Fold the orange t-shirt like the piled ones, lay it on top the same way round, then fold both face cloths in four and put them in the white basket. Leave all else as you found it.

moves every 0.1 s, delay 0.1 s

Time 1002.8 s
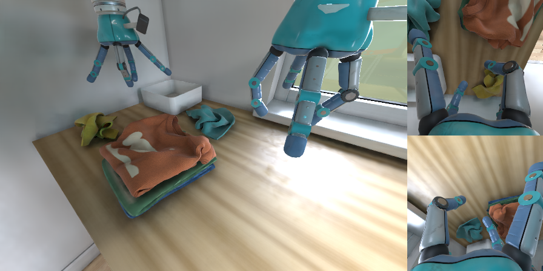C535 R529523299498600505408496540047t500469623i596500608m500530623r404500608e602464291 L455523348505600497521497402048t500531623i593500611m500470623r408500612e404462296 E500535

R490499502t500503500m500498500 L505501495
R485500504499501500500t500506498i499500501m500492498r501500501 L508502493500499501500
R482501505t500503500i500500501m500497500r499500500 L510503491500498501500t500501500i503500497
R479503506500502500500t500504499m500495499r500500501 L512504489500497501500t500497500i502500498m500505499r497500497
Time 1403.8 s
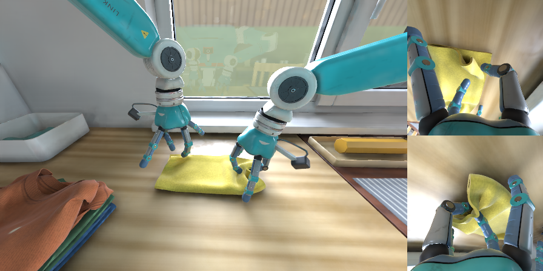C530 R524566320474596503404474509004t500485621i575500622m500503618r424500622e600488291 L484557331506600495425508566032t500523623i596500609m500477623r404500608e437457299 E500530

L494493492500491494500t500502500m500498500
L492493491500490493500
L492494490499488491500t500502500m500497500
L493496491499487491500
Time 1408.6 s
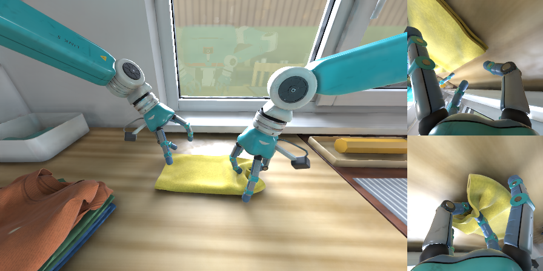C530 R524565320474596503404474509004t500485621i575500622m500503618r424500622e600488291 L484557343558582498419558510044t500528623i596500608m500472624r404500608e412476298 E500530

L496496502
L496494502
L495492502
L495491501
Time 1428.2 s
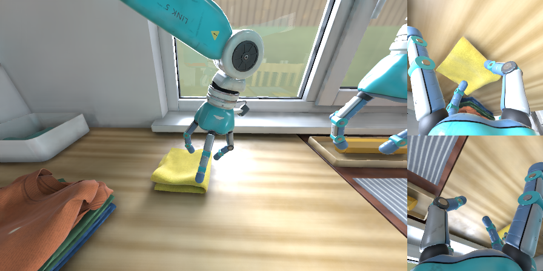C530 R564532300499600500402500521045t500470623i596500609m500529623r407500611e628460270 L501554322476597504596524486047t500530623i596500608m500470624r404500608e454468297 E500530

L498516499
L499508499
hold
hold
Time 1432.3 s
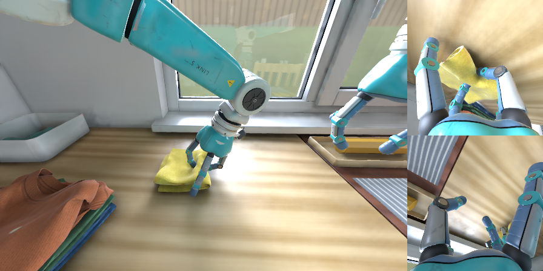C530 R564532300499600500402500521045t500470623i596500609m500529623r407500611e628460270 L498565323458591506590542487012t500512621i580500620m500487620r420500620e463480293 E500530

Lt500486492m500521487r503500501e499505500
L498501499500501501500m500521487r503500502
Li498500501r503500502
Lt500487492i498500501
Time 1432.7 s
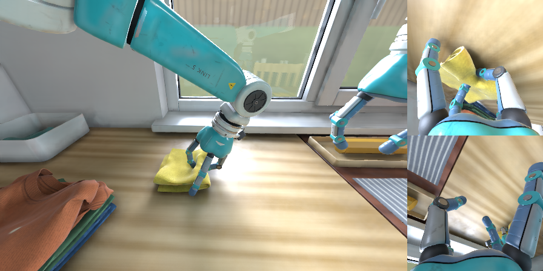C530 R564532300499600500402500521045t500470623i596500609m500529623r407500611e628460270 L498565323457590506589543487009t500510620i578500621m500488620r423500621e463482292 E500530

hold
hold
Lr501500500
L499502499
hold
hold
hold
L499501499
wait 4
L499498500
L498496500
L497493500500499500500
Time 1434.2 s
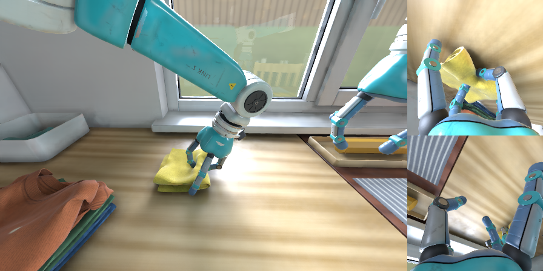C530 R564532300499600500402500521045t500470623i596500609m500529623r407500611e628460270 L497565323457590506589544487009t500510620i576500622m500488620r425500622e463482292 E500530

L497490500
L497488500
L497486500
L496485500
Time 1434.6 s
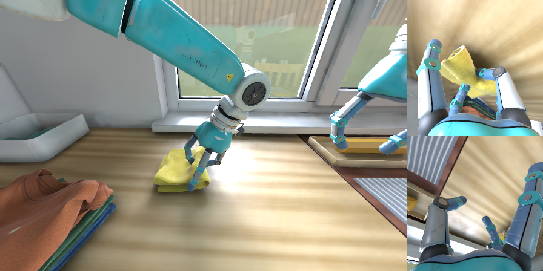C530 R564532300499600500402500521045t500470623i596500609m500529623r407500611e628460270 L496561323457590506589544487008t500510620i576500622m500489620r425500622e461479293 E500530

L495485501501500501500
L494485501
L494485501
L493486501
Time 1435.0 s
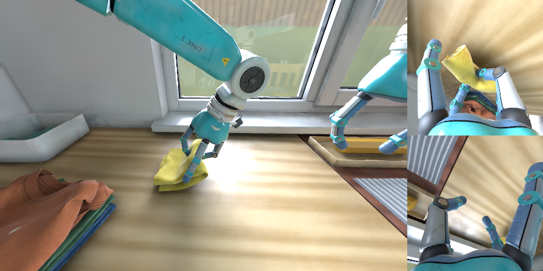C530 R564532300499600500402500521045t500470623i596500609m500529623r407500611e628460270 L494555324456590507589544488008t500510620i576500622m500489620r425500622e459474295 E500530

L492486502500500501500
L493486502
L493487502m500521486
L493487502500499501500
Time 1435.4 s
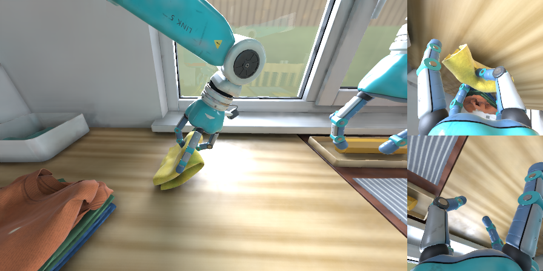C530 R564532300499600500402500521045t500470623i596500609m500529623r407500611e628460270 L491550325456589507588545488008t500510620i576500622m500489620r425500622e455469296 E500530

L492487502
L492487502t500486492
L491488502
L491488502
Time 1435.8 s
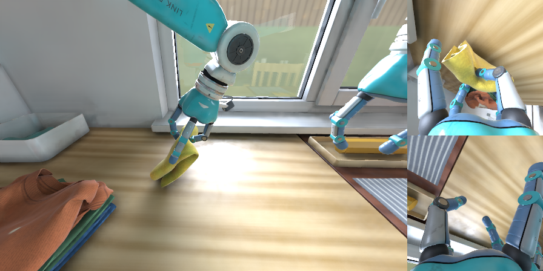C530 R564532300499600500402500521045t500470623i596500609m500529623r407500611e628460270 L488545326455589507588546488008t500510620i576500622m500489620r425500622e452465297 E500530

L491488503
L491488503500499501500
L490488503
L490488503
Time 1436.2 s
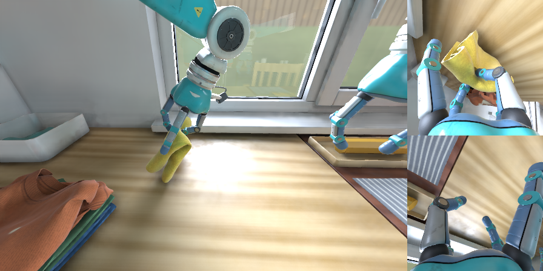C530 R564532300499600500402500521045t500470623i596500609m500529623r407500611e628460270 L484540327454589506588546489008t500510620i576500622m500489620r425500622e448462298 E500530

L490489503
L491490503
L492491503500500501500
L494493502
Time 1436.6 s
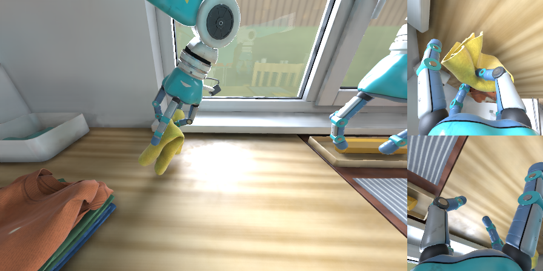C530 R564532300499600500402500521045t500470623i596500609m500529623r407500611e628460270 L480536329454589506588546489008t500510620i576500622m500489620r425500622e444458298 E500530

L496495501m500522486
hold
L499498499
Lt500486491
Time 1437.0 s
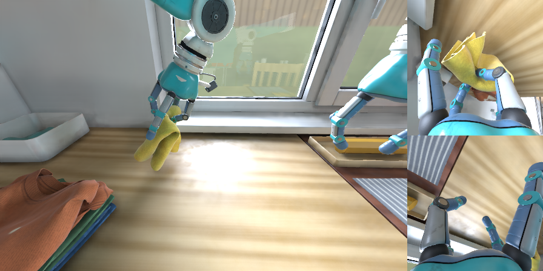C530 R564532300499600500402500521045t500470623i596500609m500529623r407500611e628460270 L478534330454588506588547489008t500510620i576500622m500489620r425500622e443457298 E500530

Lm500522485
hold
hold
hold
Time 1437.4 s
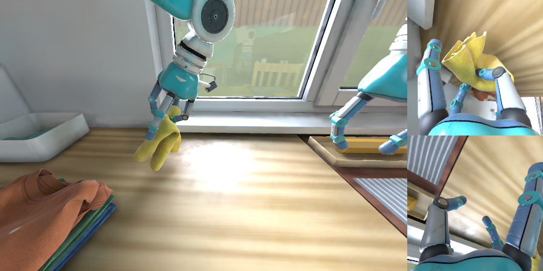C530 R564532300499600500402500521045t500470623i596500609m500529623r407500611e628460270 L478534330453588506588547489008t500510620i576500622m500489620r425500622e443457298 E500530

hold
hold
hold
hold
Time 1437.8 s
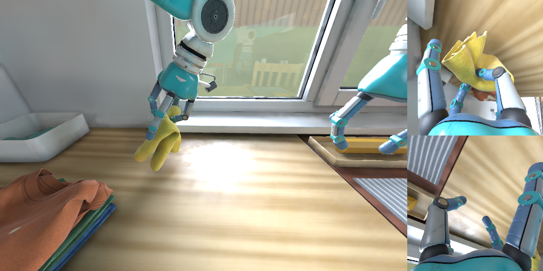C530 R564532300499600500402500521045t500470623i596500609m500529623r407500611e628460270 L478534330453588506588547489008t500510620i576500622m500489620r425500622e443457298 E500530

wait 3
L496494501
L492489502
L487484504
L484482505
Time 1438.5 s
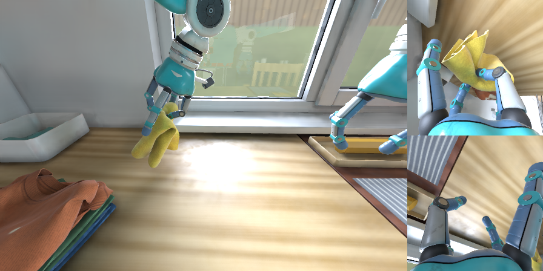C530 R564532300499600500402500521045t500470623i596500609m500529623r407500611e628460270 L475532331453588506588547489008t500510620i576500622m500489620r425500622e441456298 E500530

L480479507
L476478508500499500500
L474480508
L473483508
